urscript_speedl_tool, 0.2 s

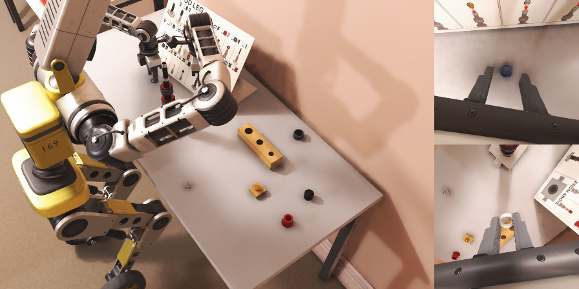R -46 932 980, 1 100 0, 4 0 100, 20. L -246 1157 1249, -1 100 0, 45 1 -89, 42. Base. Camera 1186, 0 78 62, 100 0 0

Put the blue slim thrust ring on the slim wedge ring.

speedl(in_tool([0.193, 0.056, -0.194, 0.00, 0.00, 0.00]), a=5) # right
rq_move(255) # right
speedl(in_tool([0.000, 0.000, 0.000, 0.00, 0.00, 0.00]), a=5) # left
rq_move(158) # left
set_base([0.000, 0.000, 0.00])
